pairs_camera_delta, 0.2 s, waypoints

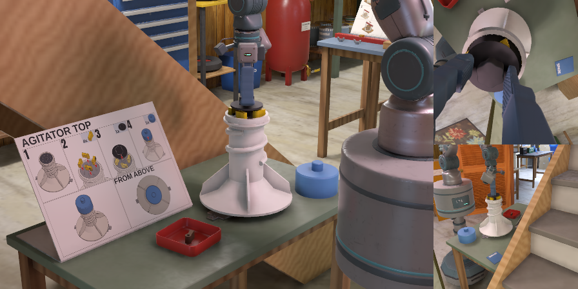R 77 -124 1792, 0 94 34, 0 -34 94, 47. Base. Camera 778, 0 -94 -34

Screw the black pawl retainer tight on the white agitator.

position x=-11 y=+1 z=-3 rotation rx=-0.2 ry=-29.2 rz=-10.4
